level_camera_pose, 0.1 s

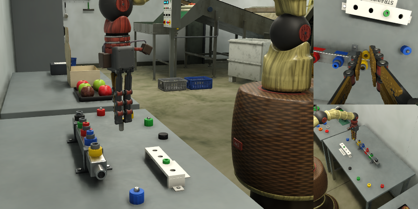R -93 258 960, 2 100 1, 51 0 -86, 17. Camera 1242, 0 23 97, 100 0 0
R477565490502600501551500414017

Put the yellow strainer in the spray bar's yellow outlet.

R465565486501600500549500413012
